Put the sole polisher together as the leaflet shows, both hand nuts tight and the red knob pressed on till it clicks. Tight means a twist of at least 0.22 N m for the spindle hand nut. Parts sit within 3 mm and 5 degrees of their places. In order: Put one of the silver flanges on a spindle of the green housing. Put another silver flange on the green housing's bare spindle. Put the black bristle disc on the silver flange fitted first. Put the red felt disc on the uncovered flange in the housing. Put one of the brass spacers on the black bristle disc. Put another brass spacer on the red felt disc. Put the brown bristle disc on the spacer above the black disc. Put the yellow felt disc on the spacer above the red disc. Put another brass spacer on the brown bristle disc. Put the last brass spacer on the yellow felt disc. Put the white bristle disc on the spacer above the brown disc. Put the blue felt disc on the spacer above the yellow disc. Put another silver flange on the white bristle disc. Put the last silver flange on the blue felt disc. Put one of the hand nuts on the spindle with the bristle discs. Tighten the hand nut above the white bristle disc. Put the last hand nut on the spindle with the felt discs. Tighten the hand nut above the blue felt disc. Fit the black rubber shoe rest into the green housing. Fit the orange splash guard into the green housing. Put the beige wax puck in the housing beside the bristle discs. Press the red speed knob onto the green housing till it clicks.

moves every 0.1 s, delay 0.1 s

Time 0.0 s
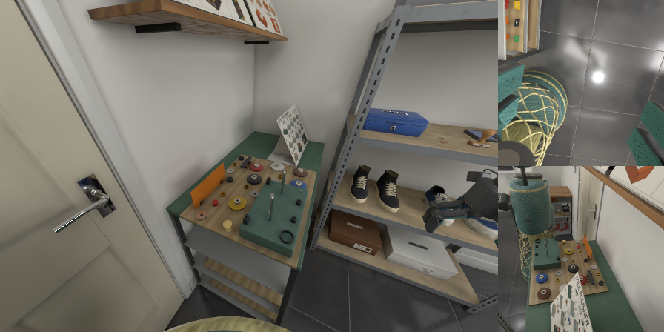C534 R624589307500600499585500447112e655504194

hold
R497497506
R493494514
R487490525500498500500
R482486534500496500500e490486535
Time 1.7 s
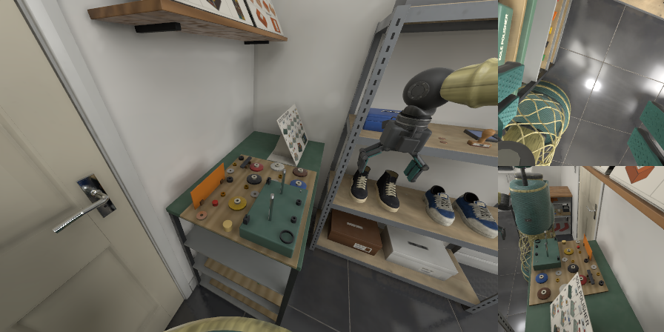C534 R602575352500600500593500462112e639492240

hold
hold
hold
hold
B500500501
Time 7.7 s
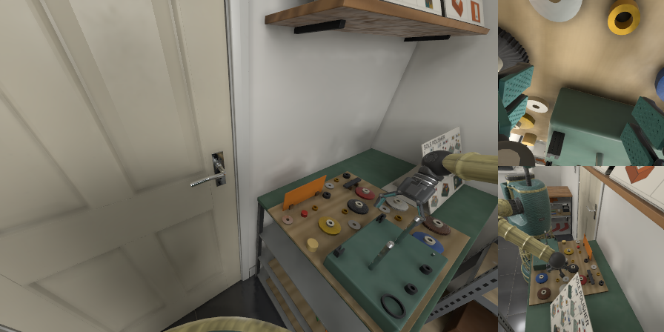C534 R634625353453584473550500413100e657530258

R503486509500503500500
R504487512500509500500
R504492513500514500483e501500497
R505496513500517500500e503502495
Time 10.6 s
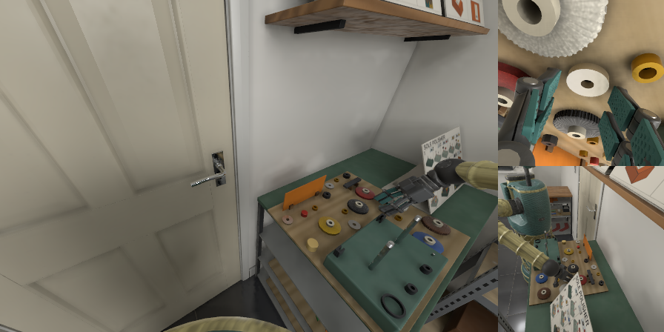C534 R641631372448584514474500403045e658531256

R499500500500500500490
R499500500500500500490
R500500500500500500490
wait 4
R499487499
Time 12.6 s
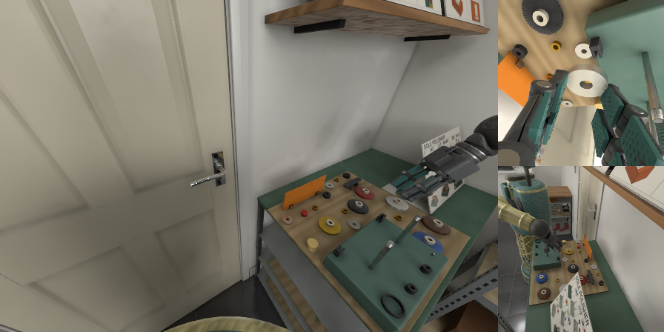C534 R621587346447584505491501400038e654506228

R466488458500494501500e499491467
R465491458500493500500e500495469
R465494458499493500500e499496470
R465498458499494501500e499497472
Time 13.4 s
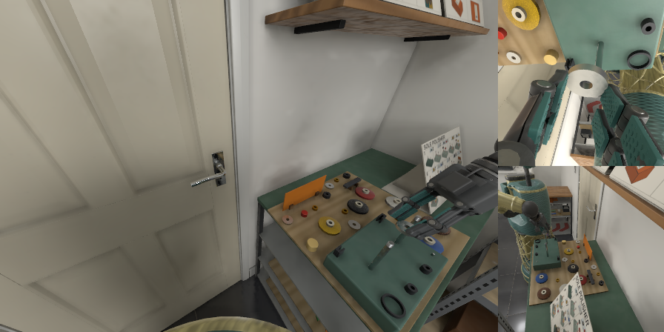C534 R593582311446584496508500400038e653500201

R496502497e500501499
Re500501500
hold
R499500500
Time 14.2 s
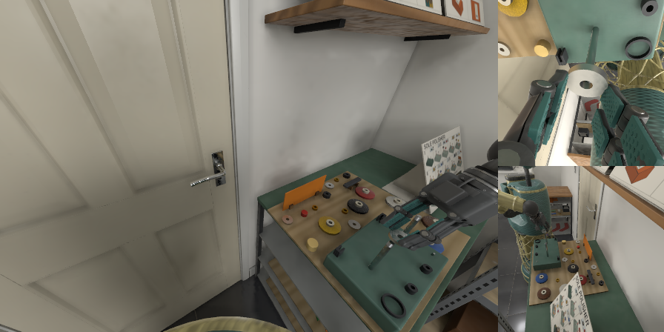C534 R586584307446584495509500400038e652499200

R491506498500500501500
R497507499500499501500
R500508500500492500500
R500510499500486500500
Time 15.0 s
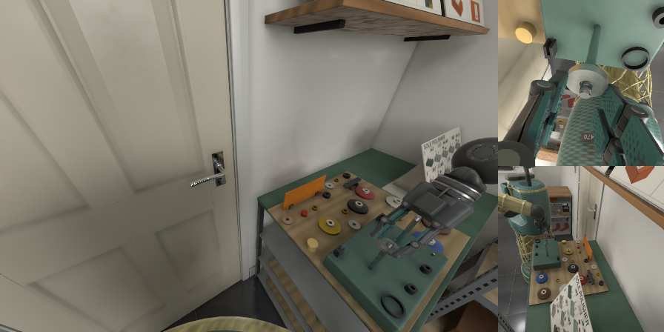C534 R583591306450584480538501408038e654502211

R499517500500489500500e502506518
R499525500e504508514
R499531500e506510512
R499535500e505511513
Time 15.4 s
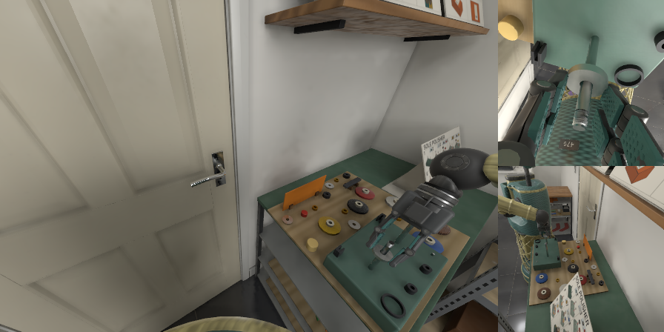C534 R583600305453584473551500414038e655505219

R499535501e505511514
R499532501e505511514
R499523501e503508510
R499514501e501505505
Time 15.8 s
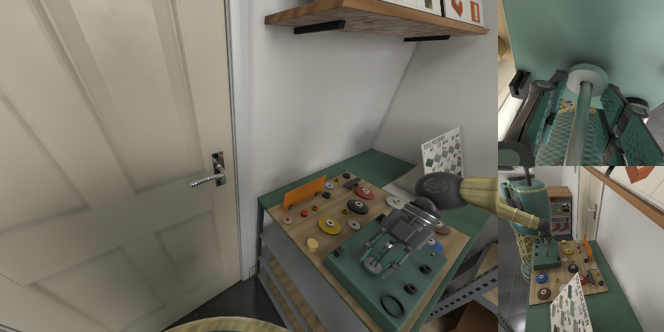C534 R583615305453584472551500414038e657510225

Re500502502
R499503501
hold
hold
R499503501500500500518
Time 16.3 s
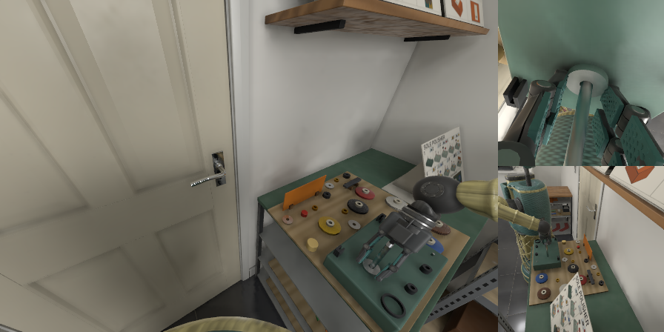C534 R583616305453584473551500414038e658511227

hold
hold
hold
R500494499
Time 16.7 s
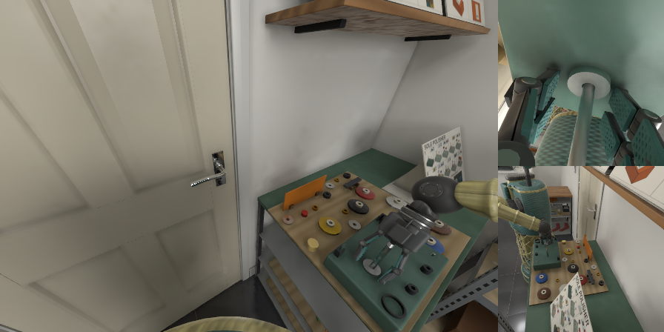C534 R583617306453584473551500414055e658511227

R500482499
R500467499e496489485
R500455500e495487481
R500452501e493485482
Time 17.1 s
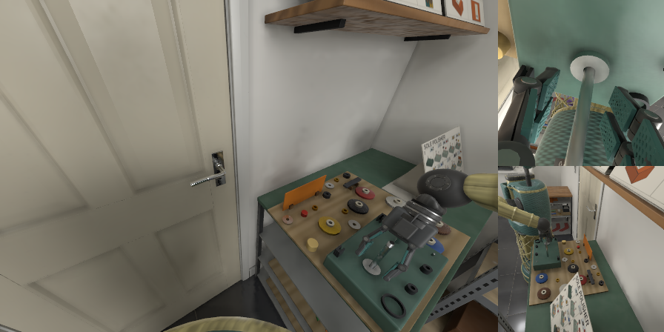C534 R583609305453584473551501414056e657508223

R500454502e492486485
R501461512e492489498
R503470528e491491516
R506480542e490494531
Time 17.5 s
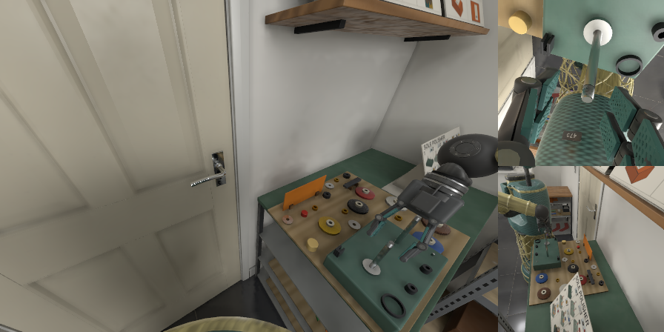C534 R583589308453584473550501414056e653502218

R507488550e489498540
R508495552e489501544
R507499553e489504545
R507502552e489507545
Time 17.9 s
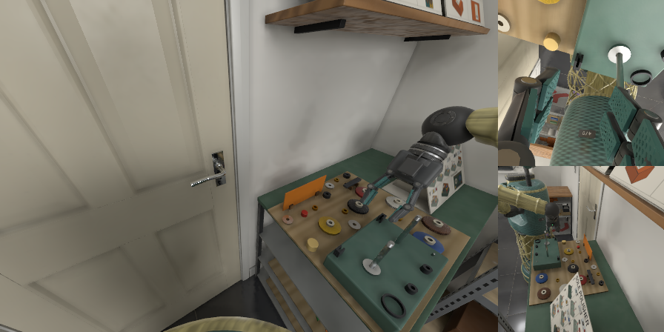C534 R587583328453584472551500414056e648501233

R508505553e489510545
R508508553e488512545
R507511553e487515546
R507513552e487518545
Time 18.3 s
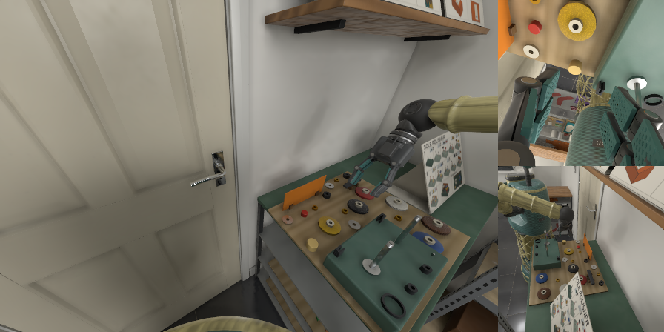C534 R590584351453584472551500414056e643505253

R507515551e486520544
R507518549e485522543
R507521549e484525543
R507525548e484529543
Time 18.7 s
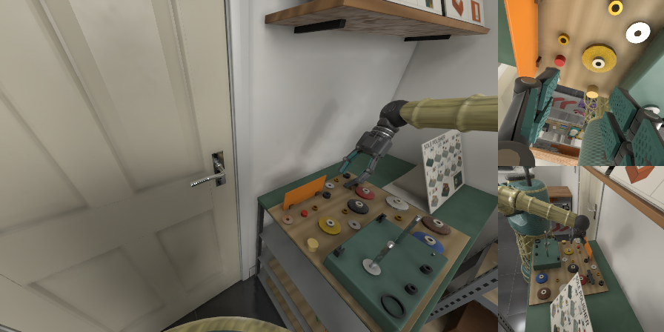C534 R593590373453583472551500414056e637513273

R507528546e483532541
R506532543e483535540
R506536541e482537538
R505540536e483538534
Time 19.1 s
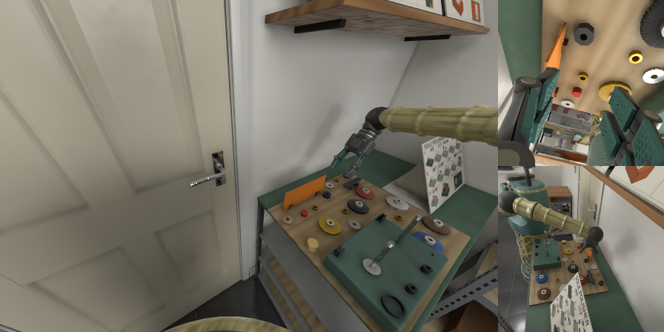C534 R596602393452583472551500414056e629528292

R504545530500501499500e485540530
R503542522
R502534514
R501522507
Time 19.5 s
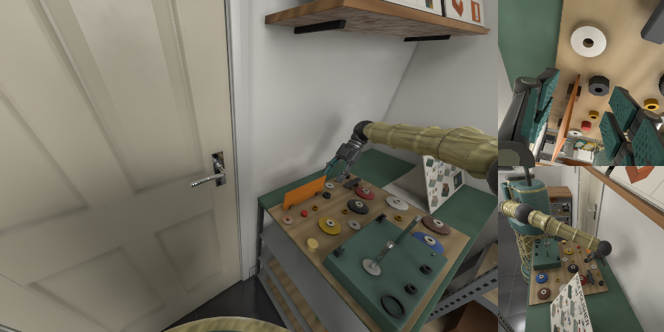C534 R598619406452583472550500414056e622545305

R500510502
hold
hold
hold
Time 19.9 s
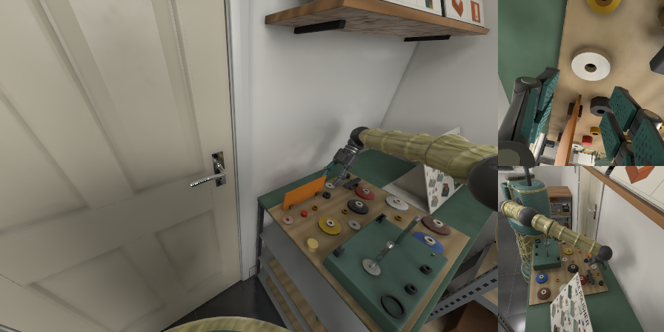C534 R599625408453584472550500414056e621548307

hold
R500509500
R500517500
R500515500
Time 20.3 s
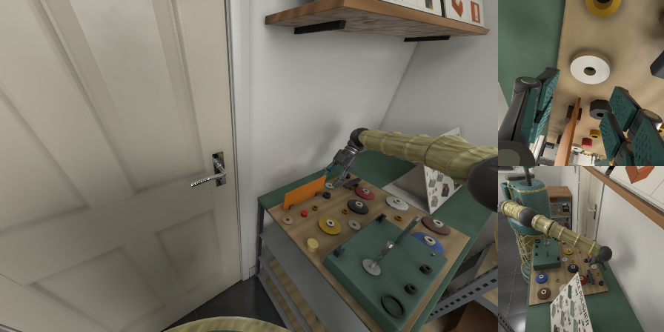C534 R599628408453584472550500414056e621549307

R500507500501500500500
R500501499
R500500499
hold
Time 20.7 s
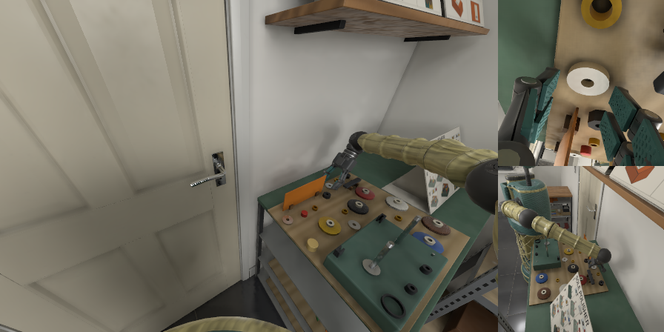C534 R599631408453584473550501414056e622551307

R500500500500500500460
R500500500500500500460
R500500500500500500460
R499500500500500500490
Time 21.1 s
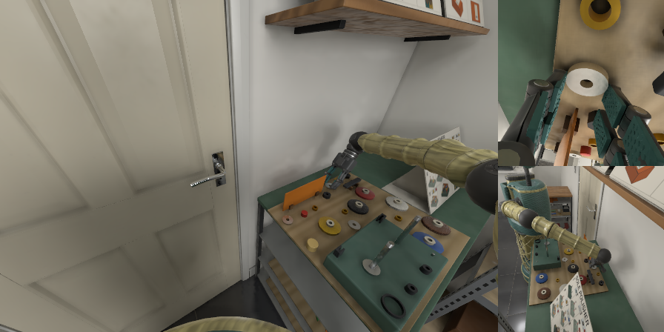C534 R599631408453584473550501414041e622551307

R499500500500500500490
R500500500500500500490
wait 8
R500491496
R502481491
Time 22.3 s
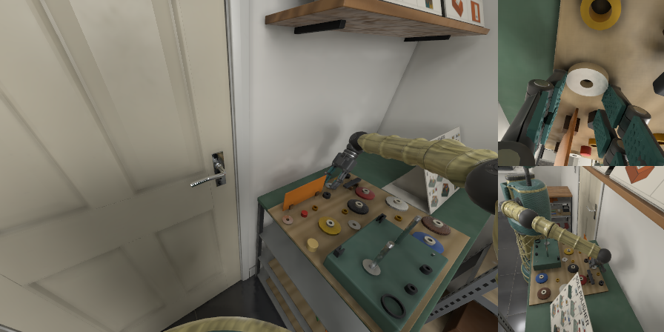C534 R599631408453584473550500414041e622551307

R505471479500499500500e516476480
R508467467500497500500e522468471
R511466460500495500500e523465466
R511466458499494500500e521468465
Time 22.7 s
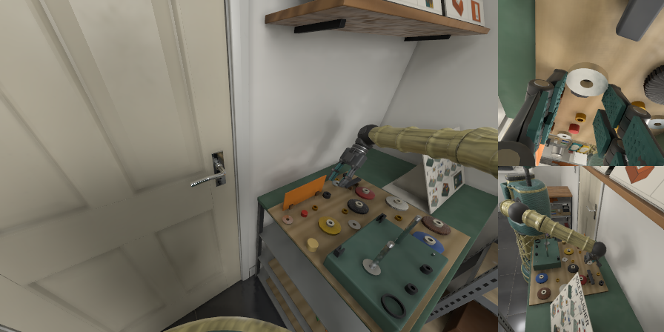C534 R602618397454584472553501415041e628540299

R511468457499493500500e520471465
R512469455499492500500
R512470455499492500500
R512470454499493500500
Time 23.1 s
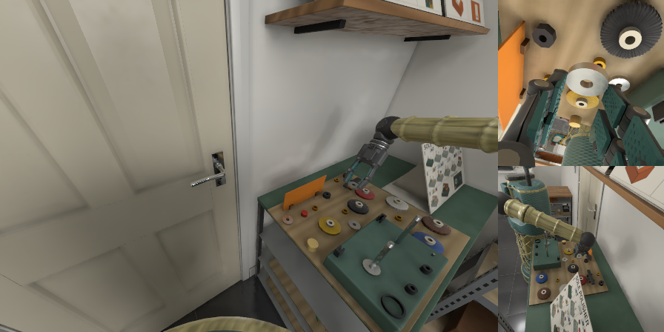C534 R607605377457584468561501421041e637526282

R512471454499493500500e516479461
R513472454499493500500e516483460
R513474454499492501500e514484460
R512475453499492501500e513484459
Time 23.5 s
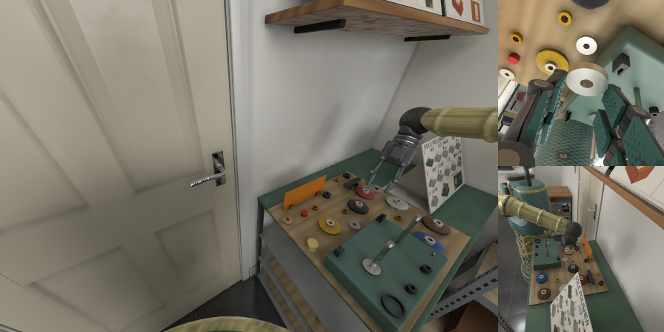C534 R612592357461585464569501428041e645515264

R512477452499493500500e513486458
R513480452499493500500e513490458
R511488461e510494466
R508496473499498500500e508498476
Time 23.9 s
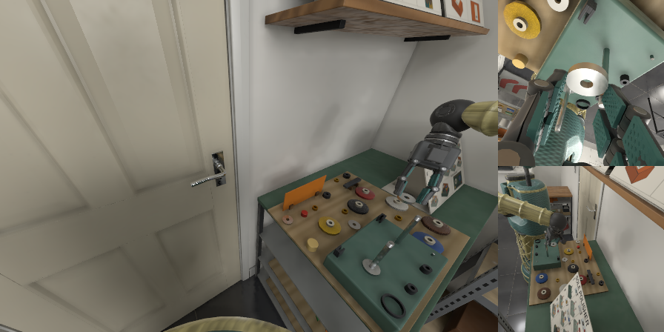C534 R618583337464584460576501435041e651509245

R503499486
hold
hold
hold
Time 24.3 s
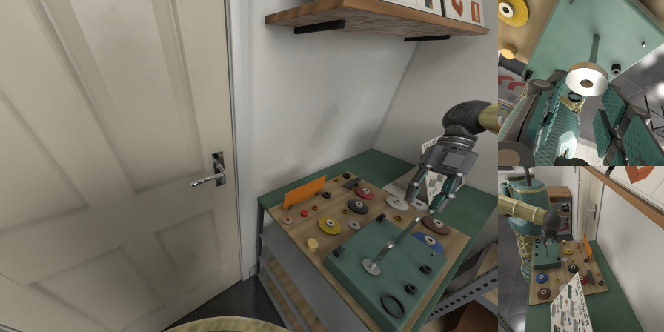C534 R619583331465584459577501436041e653509238

R496501492
R492502484
R491503481
R492504484
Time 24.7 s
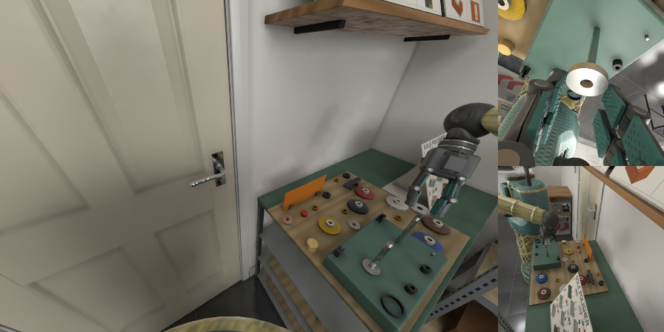C534 R617584327465584459577500436041e653508236

R495506491499499500500e503503495
R498508497499498500500e503505501
R500509500500493500500e501504507
R501509500500486500500e499504512
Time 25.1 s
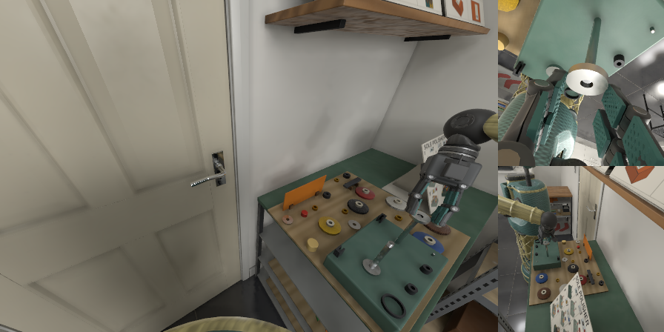C534 R616587323466584457578500438041e655509232

R500509500500482499500e498504515
R500509500500480499500e498504515
R501510499500480500500
R501511499500482500500
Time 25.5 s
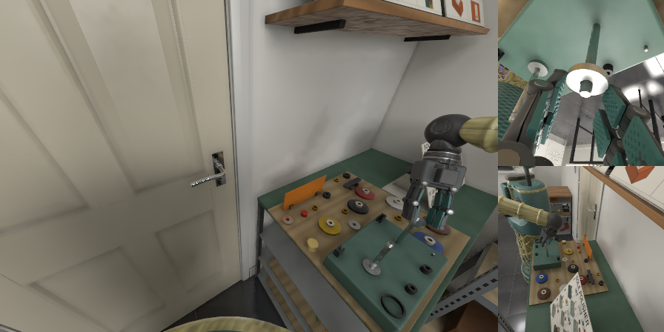C534 R616591323479584450592500462041e654511238

R500517500500489500500
R500525500e503510509
R500532500e506514508
R500535500e506515509
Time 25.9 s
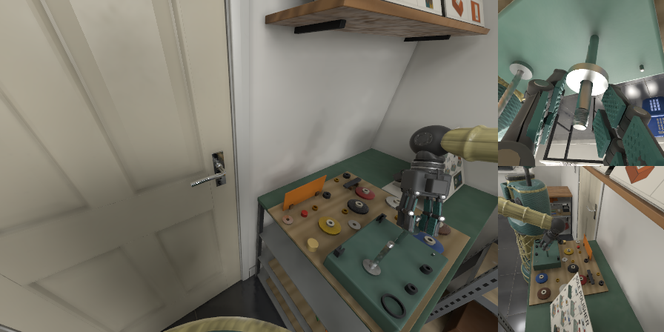C534 R616600323486584447597500475041e654513243

R499535500e505514509
R499532500500500499500e504513508
R500523500
R500513500
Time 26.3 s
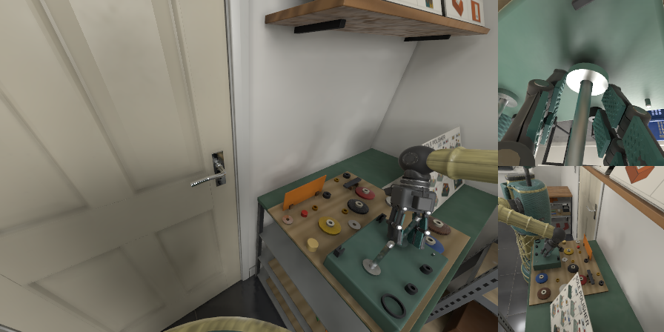C534 R616615323487584447597500475041e656519247

hold
hold
R500503499500500500515
hold
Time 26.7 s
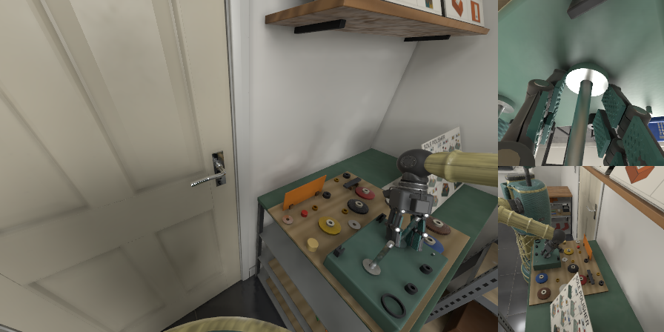C534 R616616323487584447597500475041e657520248

hold
hold
R499499501
R499489501
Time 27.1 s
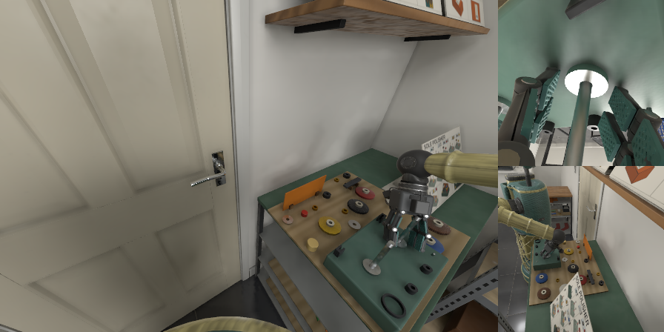C534 R617617323487584447597499475056e657520248

R500475501e498491492
R499460501501500500500e497486488
R499452503502501500500e494481487
R500451510505502499500e492479488
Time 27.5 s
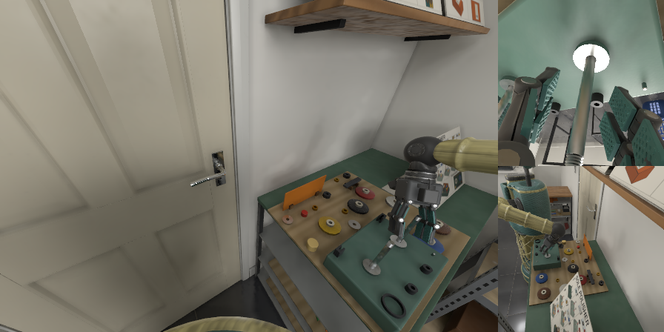C534 R616604324486585448597500475056e656517245

R500456519508502497487e491481491
R500469531510502497500e490487503
R500486541511502497500e490494515
R501506546511503496500e491501522
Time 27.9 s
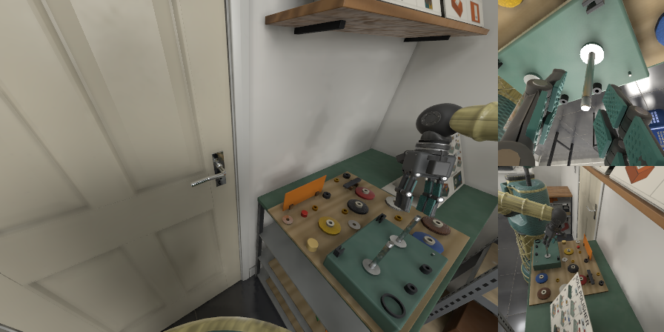C534 R617588334488591461596500471043e652509242

R501520546511503496500e493507525
R501529544512503496500e496510523
R500533542513503496500e497510521
R500537539513503496500e498512520
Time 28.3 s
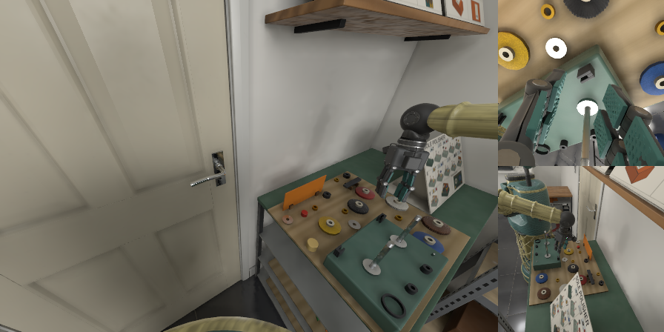C534 R617596354492597476594500467043e648511252

R500540536513503495500e499514519
R501542533512502495500e499514518
R501541529511502496500e499513517
R500535521509502497500e500512513
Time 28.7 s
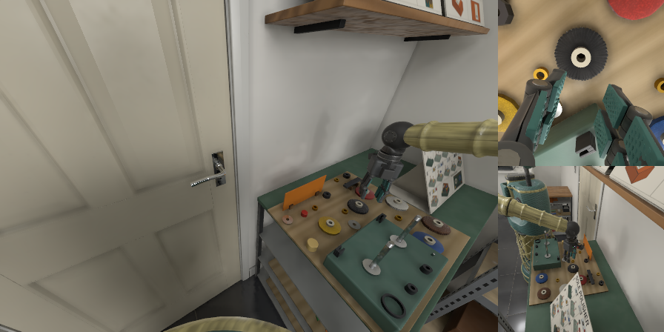C534 R617614369498600493593499464043e647517262

R500526513
R500514506
hold
R499501499501500500500
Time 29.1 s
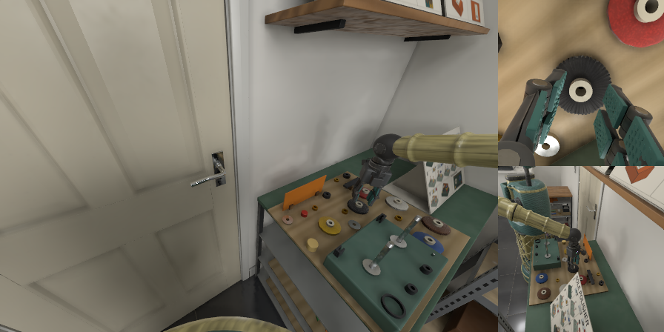C534 R617623374500600499593500462043e647521267

hold
R500502500
R500507500
R500512500501500500500
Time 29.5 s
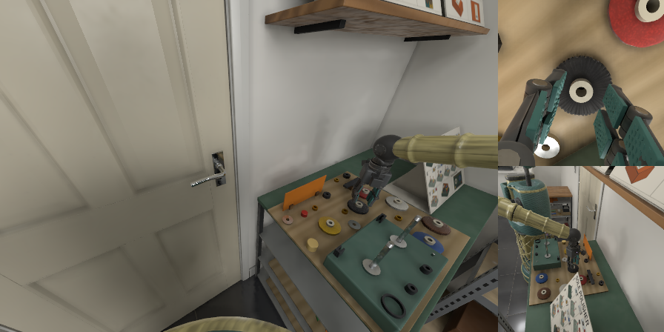C534 R617624374500600500593500462043e647521267

R500513500
R500511500
R499507500
R499504500
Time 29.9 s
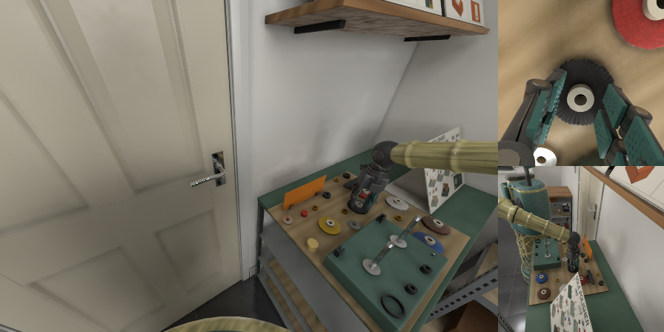C534 R617629374500600500593500462043e647523268

hold
hold
R500500500500500499460
R500500500500500499460
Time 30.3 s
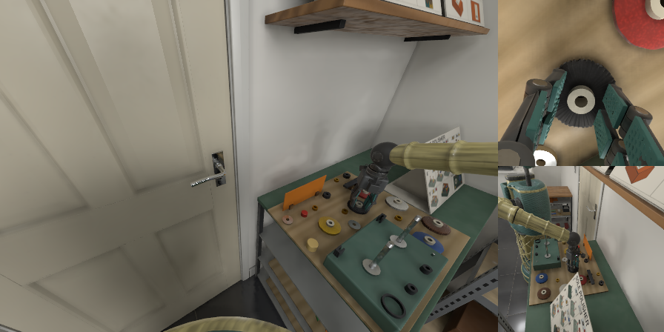C534 R617630374500600501593500462043e647523268

R499500500500500500460
Re503504499
hold
hold
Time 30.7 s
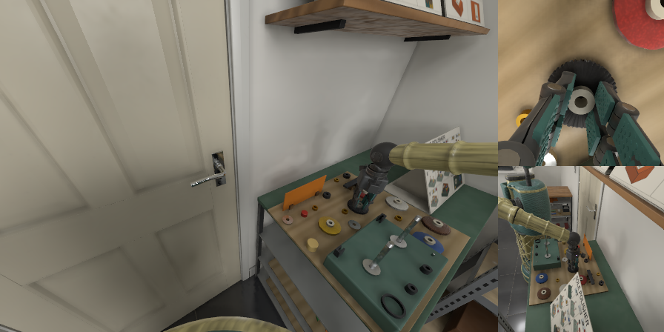C534 R617630374500600501593500462024e647524268

R499487498
R497473494
R493462485e500480480
R488458475e502478473
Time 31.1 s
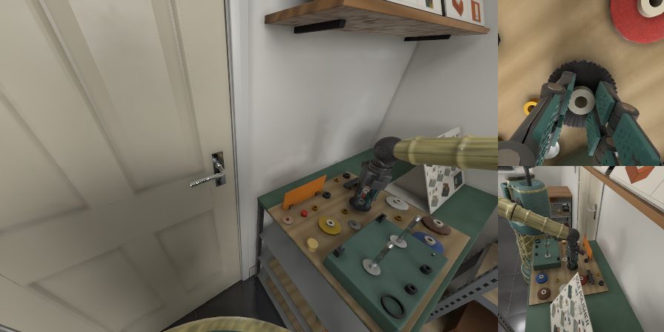C534 R616622372500600501593500462024e647520265

R486459468e501475468
R484462464e501476467
R482465462e501478466
R482466461e501480465
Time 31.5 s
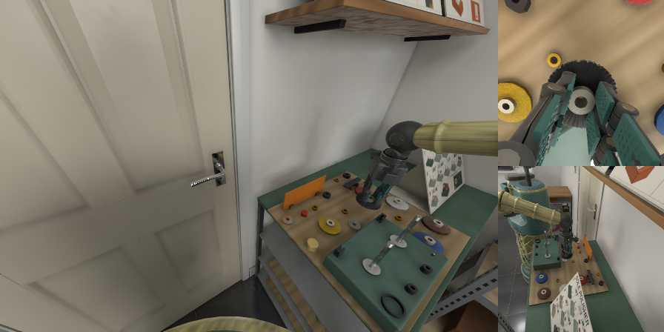C534 R610605358501600501593500462024e648510252

R482468459e501482464
R481470458e500483464
R481471457e500485463
R481473457e500488463
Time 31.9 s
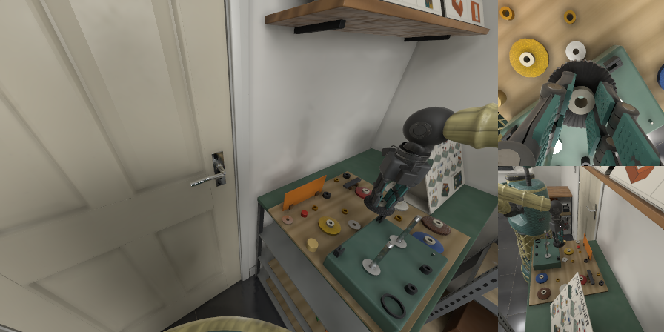C534 R602591340501600501593500462024e648501235

R480477455e499490463
R480480456e499492464
R483488464e500495473
R488497474e501498482
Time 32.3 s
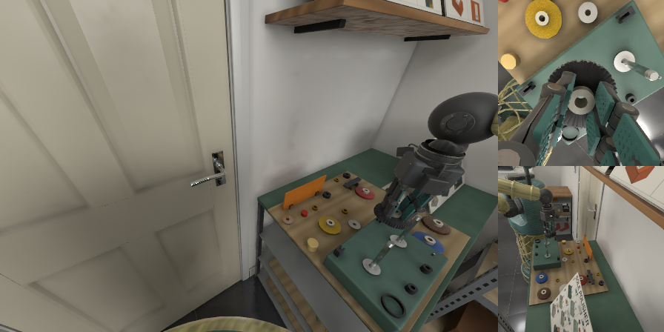C534 R594581321501600502593500462024e648496218

R494501487
hold
hold
hold
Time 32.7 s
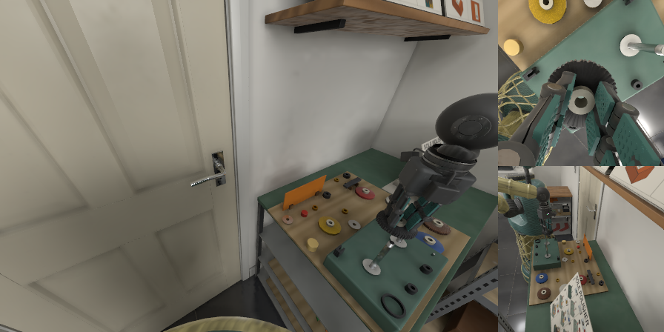C534 R592581316500600501593500462024e649496213

R496501494
R491501488
R487502484
R486503483
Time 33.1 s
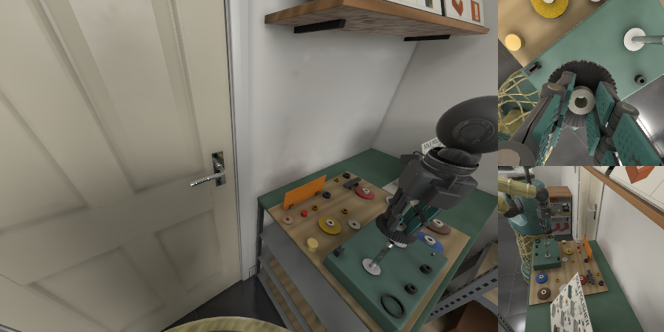C534 R589582312501600501593500462024e648495212

R489504485499501501500e502501493
R491504488e503502496
R495506493e502502499
R498507498500501500500
